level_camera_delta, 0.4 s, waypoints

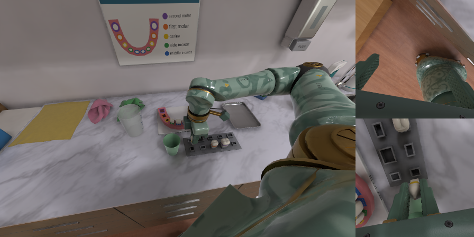R 64 417 306, -1 100 1, 14 1 -99, 17. L -457 453 -41, 0 100 0, 79 0 62, 110. Base. Head -38 45. Camera 509, 0 71 71, 100 0 0

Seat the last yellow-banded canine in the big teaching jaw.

R474470534500525500492 L500500500 E501500
